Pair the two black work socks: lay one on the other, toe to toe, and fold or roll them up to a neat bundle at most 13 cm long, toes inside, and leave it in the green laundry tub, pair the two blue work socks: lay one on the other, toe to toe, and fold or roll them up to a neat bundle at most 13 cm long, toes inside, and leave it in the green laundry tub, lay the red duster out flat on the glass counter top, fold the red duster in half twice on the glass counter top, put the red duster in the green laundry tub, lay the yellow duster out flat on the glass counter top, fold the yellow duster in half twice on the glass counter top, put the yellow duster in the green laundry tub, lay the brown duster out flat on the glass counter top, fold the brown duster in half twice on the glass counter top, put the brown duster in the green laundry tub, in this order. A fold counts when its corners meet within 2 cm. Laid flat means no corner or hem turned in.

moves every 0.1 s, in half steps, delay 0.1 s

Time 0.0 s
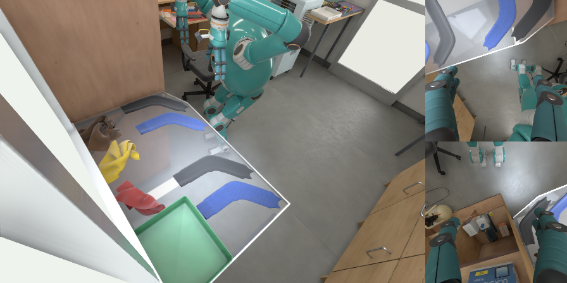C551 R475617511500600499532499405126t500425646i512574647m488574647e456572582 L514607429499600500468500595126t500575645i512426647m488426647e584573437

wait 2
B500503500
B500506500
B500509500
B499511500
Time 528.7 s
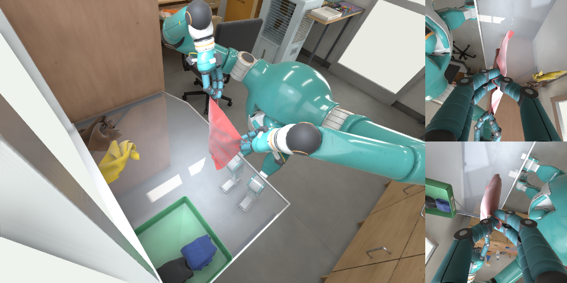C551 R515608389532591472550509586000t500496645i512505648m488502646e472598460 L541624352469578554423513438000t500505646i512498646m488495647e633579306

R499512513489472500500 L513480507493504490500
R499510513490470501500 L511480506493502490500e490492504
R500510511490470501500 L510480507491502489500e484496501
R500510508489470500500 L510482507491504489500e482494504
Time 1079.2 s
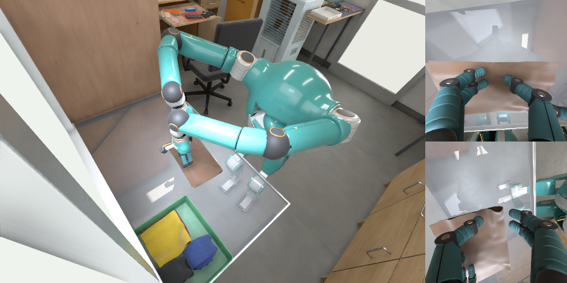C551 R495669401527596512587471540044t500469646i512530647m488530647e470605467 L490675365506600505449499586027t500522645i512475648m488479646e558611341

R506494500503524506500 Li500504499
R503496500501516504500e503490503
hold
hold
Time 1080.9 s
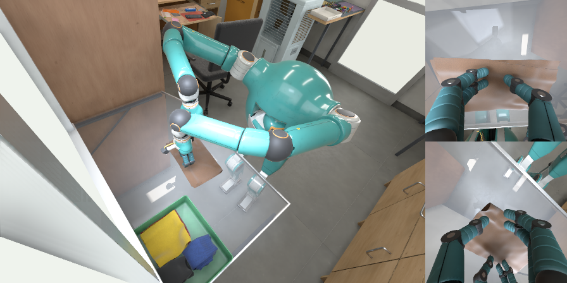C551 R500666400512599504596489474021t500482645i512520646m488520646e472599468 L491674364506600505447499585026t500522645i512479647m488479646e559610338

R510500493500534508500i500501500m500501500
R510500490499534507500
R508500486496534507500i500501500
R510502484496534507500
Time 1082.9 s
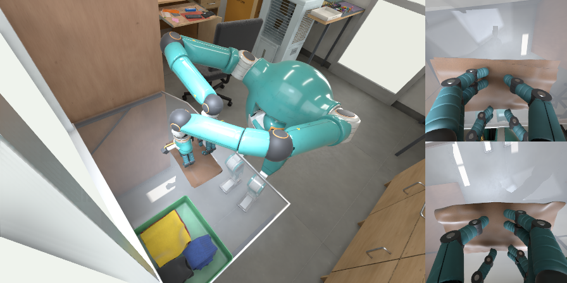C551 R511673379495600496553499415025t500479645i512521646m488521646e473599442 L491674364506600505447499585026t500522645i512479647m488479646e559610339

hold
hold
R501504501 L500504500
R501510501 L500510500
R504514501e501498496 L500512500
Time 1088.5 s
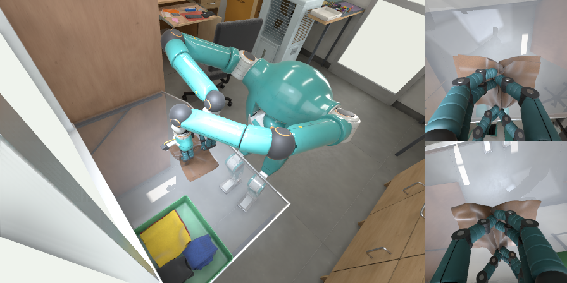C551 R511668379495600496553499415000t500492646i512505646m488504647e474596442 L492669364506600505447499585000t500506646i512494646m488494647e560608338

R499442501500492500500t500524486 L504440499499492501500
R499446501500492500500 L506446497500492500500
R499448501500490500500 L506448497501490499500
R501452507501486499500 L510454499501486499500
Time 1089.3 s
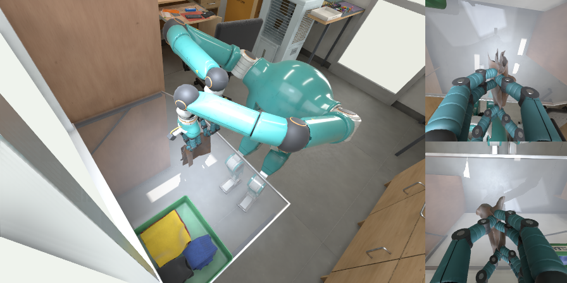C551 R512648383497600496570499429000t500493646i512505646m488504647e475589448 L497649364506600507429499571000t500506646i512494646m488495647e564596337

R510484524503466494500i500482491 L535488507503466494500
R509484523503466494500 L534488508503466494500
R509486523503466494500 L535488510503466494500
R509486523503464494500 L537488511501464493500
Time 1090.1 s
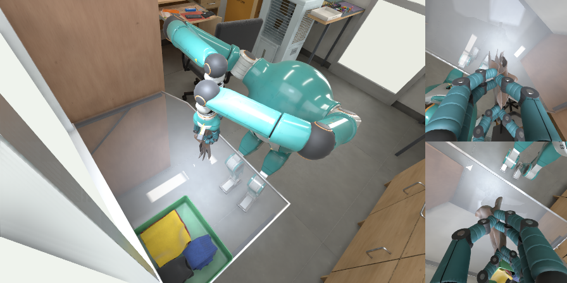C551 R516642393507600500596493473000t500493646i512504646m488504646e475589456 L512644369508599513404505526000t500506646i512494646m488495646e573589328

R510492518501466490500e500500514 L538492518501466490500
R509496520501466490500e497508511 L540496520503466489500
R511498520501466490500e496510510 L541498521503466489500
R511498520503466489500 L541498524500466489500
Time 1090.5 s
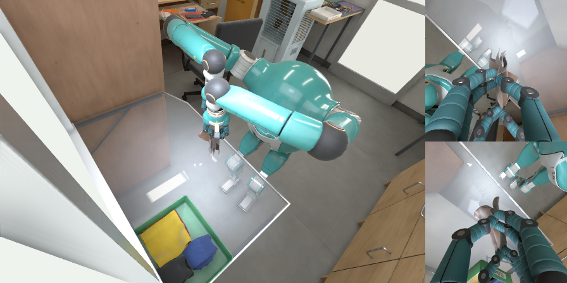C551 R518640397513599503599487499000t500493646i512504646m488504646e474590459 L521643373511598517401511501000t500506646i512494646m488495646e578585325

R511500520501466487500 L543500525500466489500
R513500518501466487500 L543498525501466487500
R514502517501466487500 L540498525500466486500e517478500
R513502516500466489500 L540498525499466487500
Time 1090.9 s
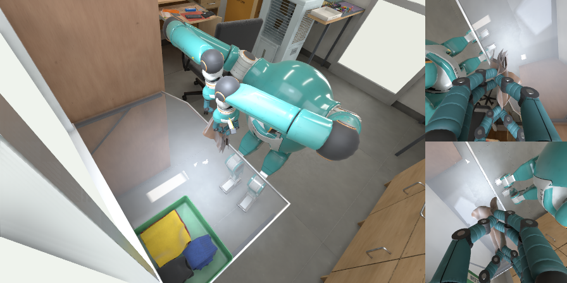C551 R521640401520598508595478524000t500493646i512504646m488504646e473592461 L530642379515597521405520476000t500506646i512494646m488495646e582582323

R514502517499466487500 L540496528499466487500
R516502516499468487500 L541496530500466486500
R517506517500470486500 L538498530500470486500
R518508518500474486500e499506504 L537500528500476486500
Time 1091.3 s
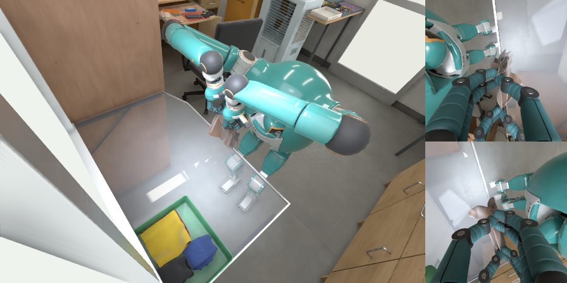C551 R525641405527595513584470546000t500493646i512504646m488504646e473595461 L538642385518595524416528453000t500506646i512494646m488495646e585577324

R524510521503482486500 L537506528503482486500
R527514524506490489500 L537512528504488487500
R527522524507496490500 L533520524507496490500
R524528521506498491500 L527526521507500490500m500518491
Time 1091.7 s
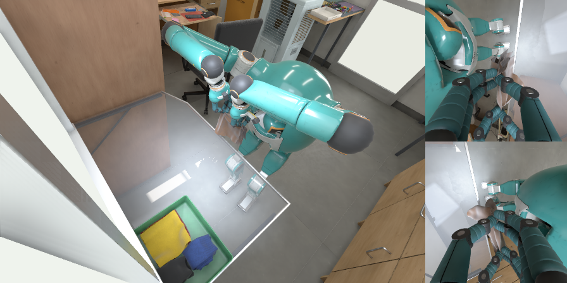C551 R530643410534592519574462555000t500493646i512504646m488504646e472597462 L546643392523593529425536444000t500506646i512494646m488495646e586576324

R518536515506500494500 L518536515504500493500
R511542511504500496500 L513542510503500497500
R503546503 L504544501
R496542496 L496542496501500499500
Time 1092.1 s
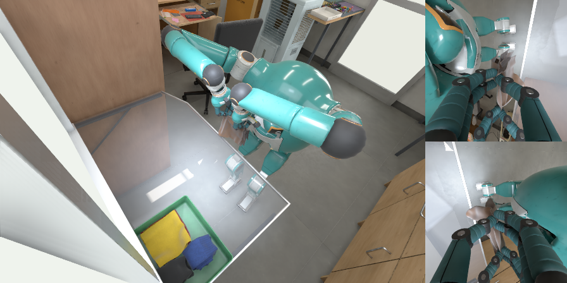C551 R534653413537590522572457554000t500493646i512504646m488504646e470602461 L550652395527591532427541445000t500506646i512494646m488495646e583581323

R493526496 L494528494
hold
hold
hold
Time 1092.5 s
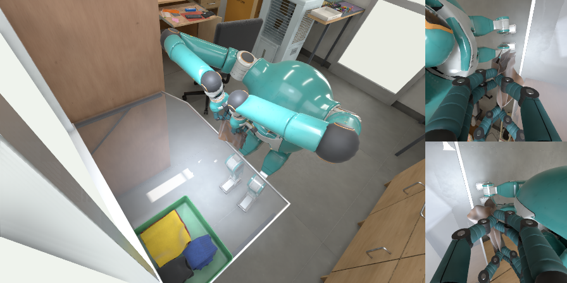C551 R533656412537590522572457554000t500493646i512504646m488504646e470603461 L549656394528591532427542446000t500506646i512494646m488495646e582583322

hold
hold
hold
hold
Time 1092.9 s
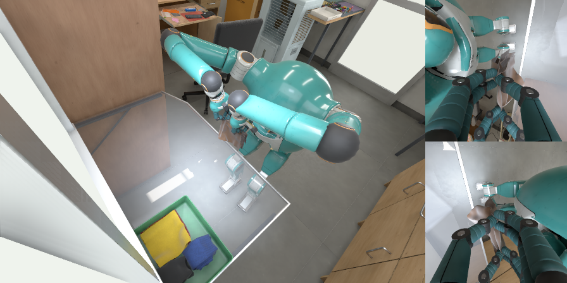C551 R533656412537590522572457554000t500493646i512504646m488504646e470603461 L549656394527591532427541446000t500506646i512494646m488495646e582583322

hold
hold
hold
hold
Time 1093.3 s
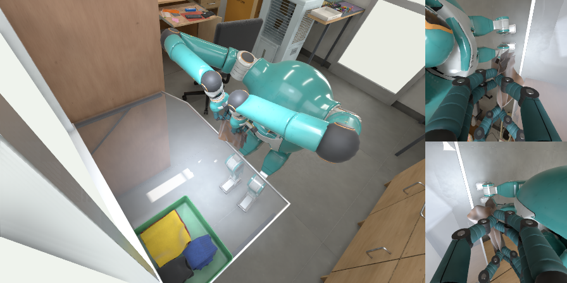C551 R533656412537590522572457554000t500493646i512504646m488504646e470603461 L549656394527591532427541446000t500506646i512494646m488495646e582583322

hold
hold
hold
hold
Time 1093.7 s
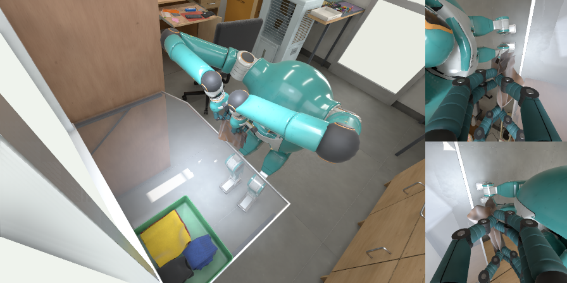C551 R533656412537590522572457554000t500493646i512504646m488504646e470603461 L549656394527591532427541446000t500506646i512494646m488495646e582583322

hold
hold
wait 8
R506500506501500499500 L507500504501500499500
R511502511504500496500e500494506 L513500510504500496500
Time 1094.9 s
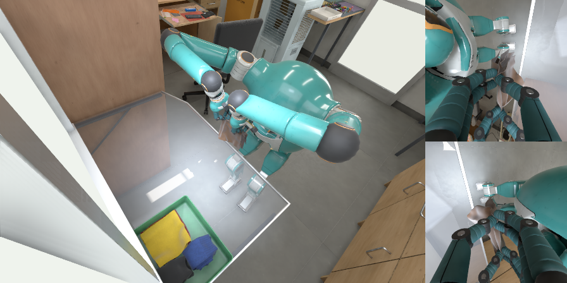C551 R533656412537590522572457554000t500493646i512504646m488504646e470603461 L549656394527591532427541446000t500506646i512494646m488495646e582583322

R516502513504500496500 L516502513503500494500e500498500
R516500513504500496500 L517502511503500494500e496500504
R514500514504500496500 L517500511504500496500
R514504514504500496500 L514502511506500494500
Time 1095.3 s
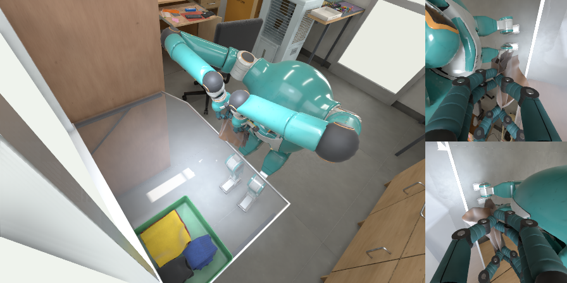C551 R536656414540588524571453553000t500493646i512504646m488504646e470602461 L552656397530589534428545447000t500506646i512494646m488495646e582583323

R509508508501500496500 L509506506
R501510501 L504512501
hold
R500504500
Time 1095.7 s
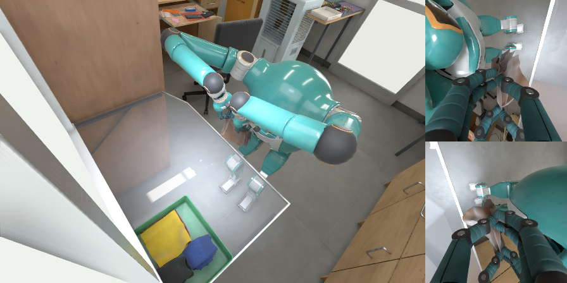C551 R538658416542587526570451552000t500493646i512504646m488504646e470604461 L554658398532588536429547448000t500506646i512494646m488495646e581585322

hold
hold
hold
hold
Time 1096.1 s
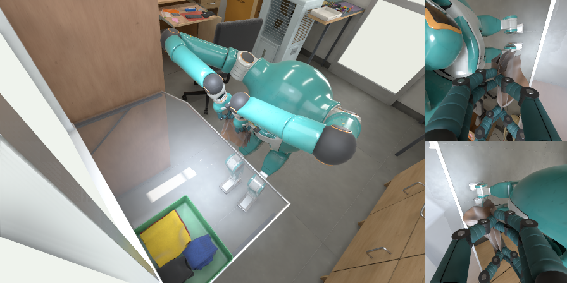C551 R538658416542587526570451552000t500493646i512504646m488504646e470604461 L554658398532588536429547448000t500506646i512494646m488495646e581585322

hold
hold
hold
hold
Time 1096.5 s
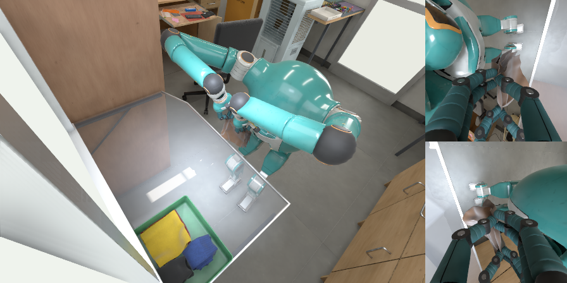C551 R538658416542587526570451552000t500493646i512504646m488504646e470604461 L554658398532588536429548448000t500506646i512494646m488495646e581585322

hold
hold
hold
hold
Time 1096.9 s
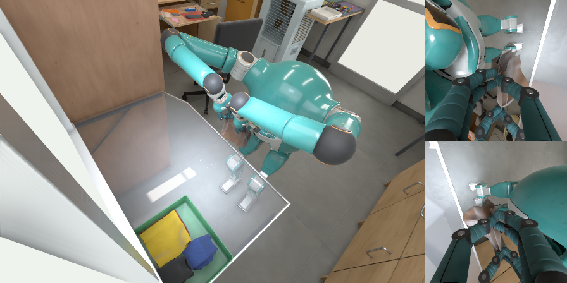C551 R538658416542587526570451552000t500493646i512504646m488504646e470604461 L554658398532588536429548448000t500506646i512494646m488495646e581585322

hold
hold
hold
hold
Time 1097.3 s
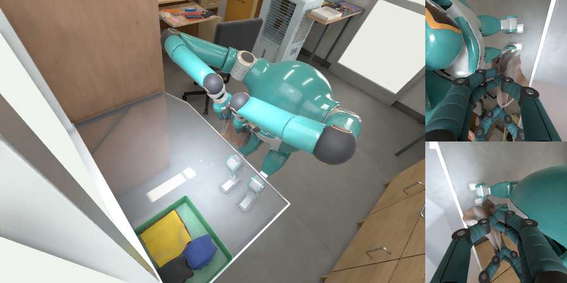C551 R538658416542587526570451552000t500493646i512504646m488504646e470604461 L554658398532588536429548448000t500506646i512494646m488495646e581585322

hold
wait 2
R503494503503500497500 L503494503500500497500
R507488507504500496500 L509488506503500494500
R509486508504500496500 L510486507506500494500
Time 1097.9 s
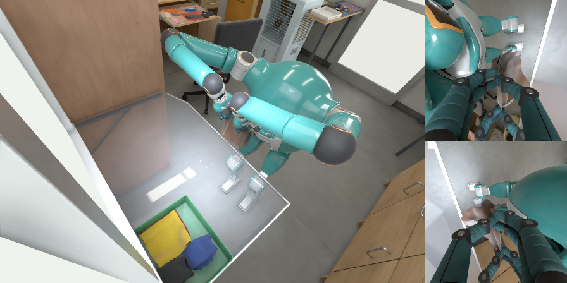C551 R539657416543586527569449551000t500493646i512504646m488504646e470604461 L554657399533587536430548448000t500506646i512494646m488495646e581585322

R509488508504500496500 L509488506504500496500
R506494506 L507494504503500497500
R503502506 L506502503
R500510503 L501510501
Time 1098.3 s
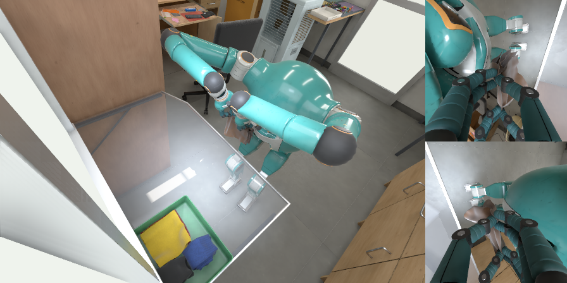C551 R540655418545585528568447550000t500493646i512504646m488504646e470603461 L556655400535585539431552450000t500506646i512494646m488495646e581585322

R500516500 L500516500
R499518499 L499520499
R497518500 L500518497
L500512497
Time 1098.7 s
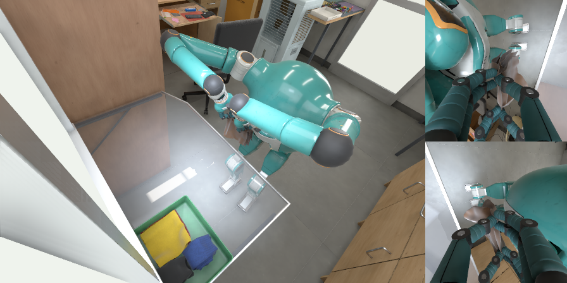C551 R540658418545584528568447550000t500493646i512504646m488504646e470605461 L556658400535585539431552450000t500506646i512494646m488495646e580587321

R500504500
hold
hold
hold
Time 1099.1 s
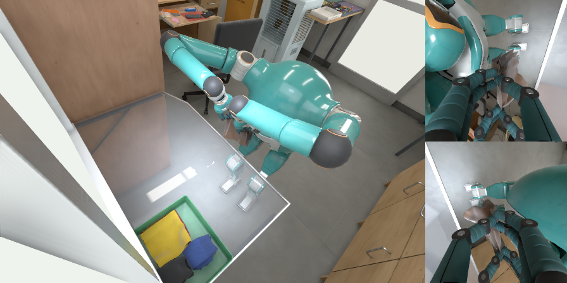C551 R540659418545584528568447550000t500493646i512504646m488504646e470606461 L556659400535585539431552450000t500506646i512494646m488495646e580588321

hold
hold
hold
hold
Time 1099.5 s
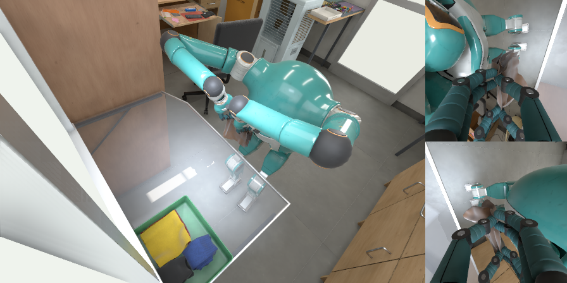C551 R540660418545584528568447550000t500493646i512504646m488504646e470606461 L556659400535585539431552450000t500506646i512494646m488495646e580588321

hold
hold
hold
hold
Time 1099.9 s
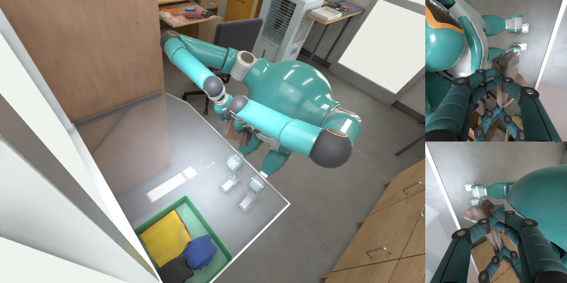C551 R540660418545584528568447550000t500493646i512504646m488504646e470606461 L556659400535585539431552450000t500506646i512494646m488495646e580588321

hold
hold
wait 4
R494514497 L497514497
R491528494 L493528493499500501500
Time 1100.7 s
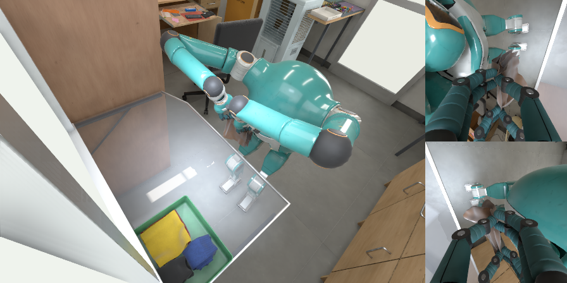C551 R540660418545585528568447550000t500493646i512504646m488504646e469606461 L556659400535585539431552450000t500506646i512494646m488495646e580588321

R487532490499500501500 L489532492
R484530487 L484530487499500501500
R479526485497500503500 L480526483497500503500
R474520480497498503500 L476520479
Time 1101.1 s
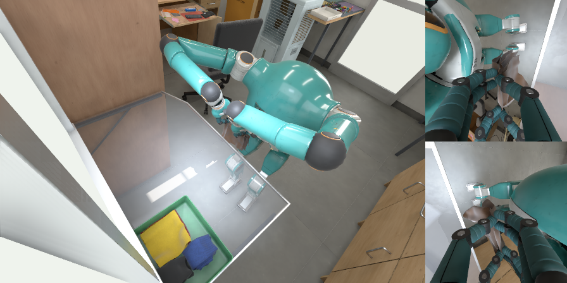C551 R538666416545585528569447550000t500493646i512504646m488504646e469609460 L553665398535586538430551449000t500506646i512494646m488495646e578591321

R470514476497500506500 L472516475497500503500
R467514473497500506500e500500492 L467514473496500504500
R467512473497500503500e500498494 L466512472496500504500
R467510473497500503500 L467510473497500503500
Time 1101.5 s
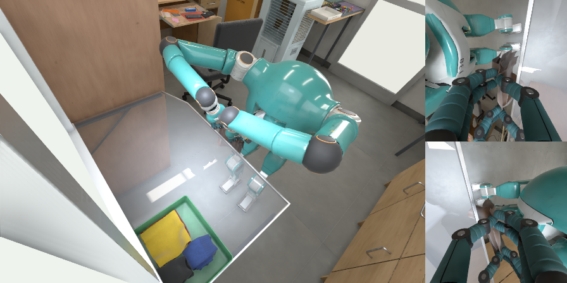C551 R531669411542587526570450551000t500493646i512504646m488504646e469611459 L547669393533587536429548448000t500506646i512494646m488495646e577593321

R467508473497500503500 L467508473497500503500
R467506473497500503500 L469506475
R469504475497500503500 L469504475497498503500e497500503
R469502475 L469504475e496500504
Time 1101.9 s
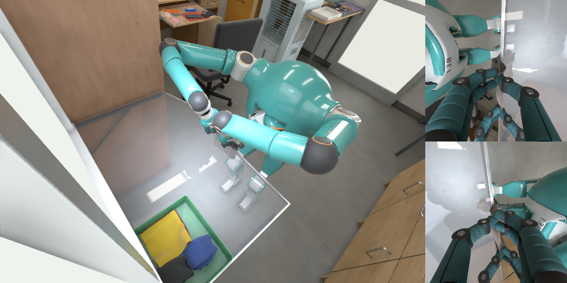C551 R524671405541588525571452552000t500493646i512504646m488504646e469612457 L540671387531588535428546448000t500506646i512494646m488495646e576595321

R469502475500500503500 L469502475499500501500
R469504475499500504500 L469504475499500501500
R469504475 L469504475
R469504475499500501500 L469504475497500503500
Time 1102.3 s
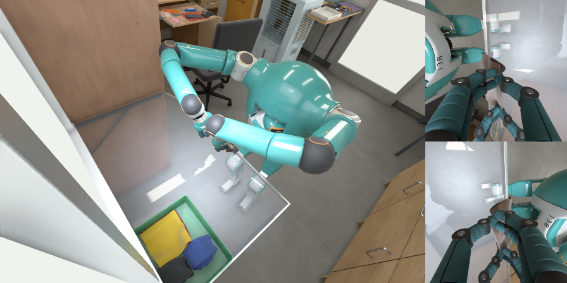C551 R518672399539589524572454553000t500493646i512504646m488504646e469613454 L534672381530589534428544446000t500506646i512494646m488495646e575596322

R469502475499500501500 L469502475
R469502475497500503500e501496487 L469502475
R469504475 L469504475500500503500
R469504475 L469504475499500504500
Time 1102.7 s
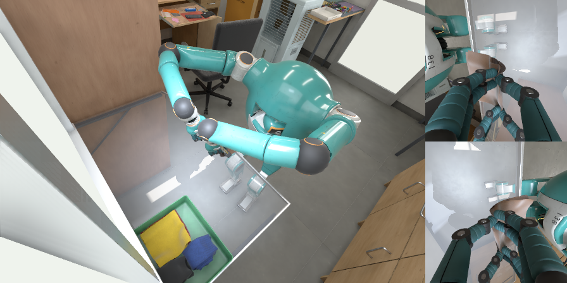C551 R511672394538590523572456553000t500493646i512504646m488504646e469613452 L527672376529590533428543446000t500506646i512494646m488495646e573599322

R469504475499500501500 L469504475
R470504473497500503500 L469504475
R469504475 L469504475499500501500
R467504473 L467504473
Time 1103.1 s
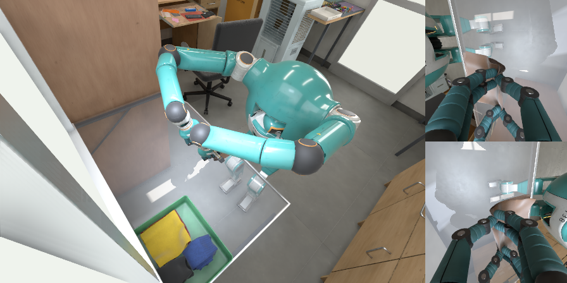C551 R504673388537590522573457554000t500493646i512504646m488504646e469614448 L520673370527591532427541446000t500506646i512494646m488495646e571601324

R467504473499500501500 L467504473499500501500
R470504473e504498479 L467506473
R469504475499500504500 L467504473497500503500
R467504473 L469504475
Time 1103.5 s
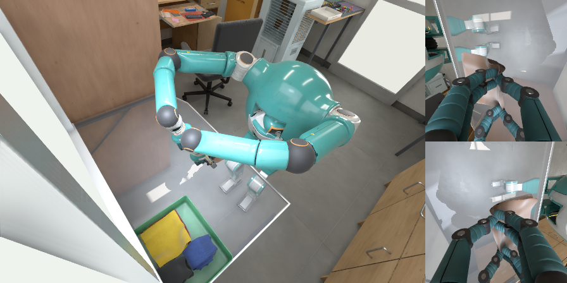C551 R497674382537590521573458554000t500493646i512504646m488503646e470615444 L513674364527591532426541446000t500506646i512494646m488495646e568605326

R467506473 L469506475
R467506473499500501500 L467506473
R469504475 L467506473499500501500
R472504475499500501500 L470504476
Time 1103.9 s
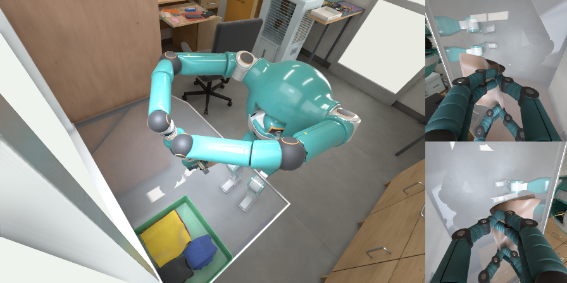C551 R489675376535591520574459554000t500493646i512504646m488504646e471617437 L505675358526592531426539445000t500506646i512494646m488495646e563609332

R482502485 L480502486
hold
hold
hold
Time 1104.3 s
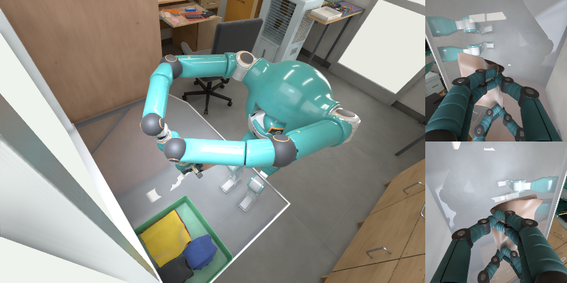C551 R486676373535591520574460554000t500493646i512504646m488504646e472617435 L502675355526592531426539445000t500506646i512494646m488495646e561611335

Rm500483491 Lt500476486i500516492
R499498499t500515491i500491494m500491494 L499500499t500485491i500509496m500510495
Rt500498497i500506499m500506499 Lt500503497i500495499m500495498
R499498499t500486500i500516501m500517501 L499498499t500516499i500485501m500484500
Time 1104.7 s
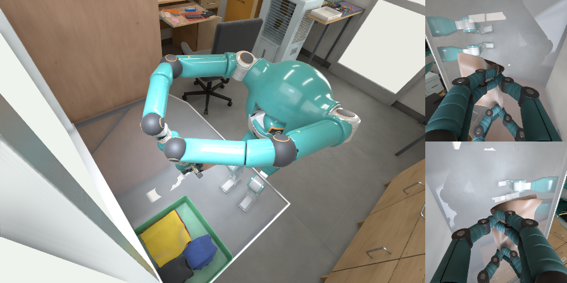C551 R486675373535592520574460554000t500493645i512505646m488504646e472617435 L502675355525592530426539445000t500506646i512493646m488494646e561611335

Rt500483501i500517501m500518501 L499498499t500518500i500484501m500483500
R499498499 L499498499m500486501
R499498499t500495500i500506500m500506500 L499498499t500505501i500495501m500494501
R499498499t500499500i500502500m500501500 L499498499i500499500
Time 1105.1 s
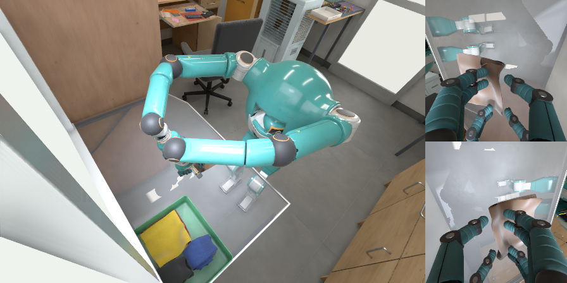C551 R486675373535592520574460554028t500477646i512521646m488522647e472617435 L502675355525592530426539445029t500524645i512478646m488478646e561611335

R497494497 L496494499
R496490496 L494490497m500501500
R494488494 L496486496
R496486496 L496486496
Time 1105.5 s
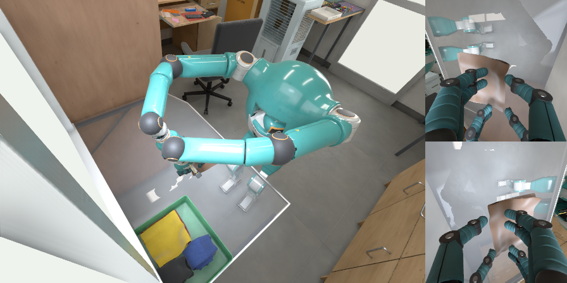C551 R485673372535592520574460554029t500477645i512522646m488522647e472617434 L501673354525592530426539445029t500523646i512478646m488477647e561611336

R496476499 L497478494
R494468500e501480499 L499468493
R493464501e501478499 L500462494
R494468503e501482501 L501466496
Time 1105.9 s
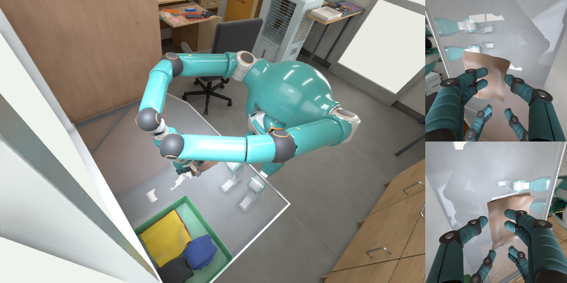C551 R484668372535592520574460554029t500477645i512522646m488522647e472614434 L500668353525592530426538445029t500523646i512478646m488478647e560609337

R496478501 L500480497
L499494499
hold
hold
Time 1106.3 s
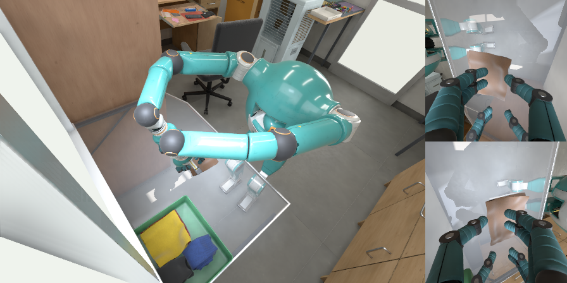C551 R483664372535592520574460554029t500477645i512522646m488522647e473612434 L500664352525592530426538445029t500523646i512478646m488478647e560607337

R487486510501506507500 L517502494504498510500
R475472520504512516500 L532504490509494520500
R468466524506516520500 L541502487513492527500e582468401
R465470524504516518500 L541502490514494525500e583478416
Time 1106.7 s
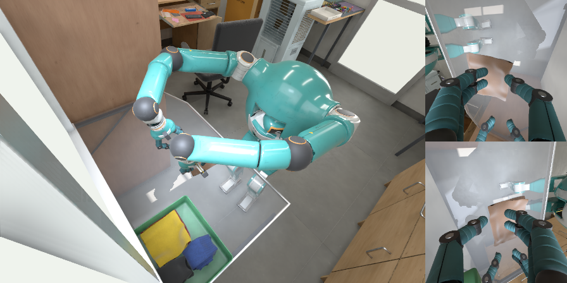C551 R480660375529594520580465549029t500477645i512522646m488522647e472609436 L504665351516593534424533445029t500523646i512478646m488478647e567604328

R459474527500518520500 L540504491514494525500e579488426
R456480527499520521500 L537506491514494525500
R453482527497520520500 L535508493513494527500
R452484526497518520500 L533510498513492527500
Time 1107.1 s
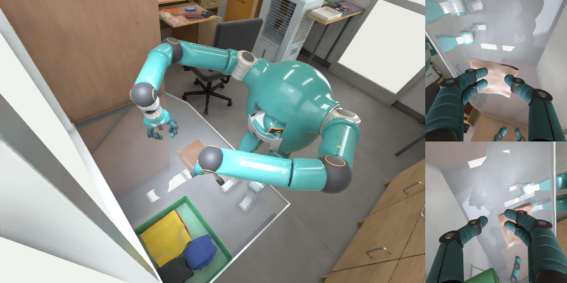C551 R470655380518597517590477537029t500477645i512522646m488522647e472604443 L512666349496590543421523444029t500523646i512478646m488478647e585601311

R451484524496518521500 L531514503511492528500
R451484524496520521500 L528516503510492527500
R452486526496520521500 L528516503510490527500
R456488524494520520500e502484535 L528514503513490527500
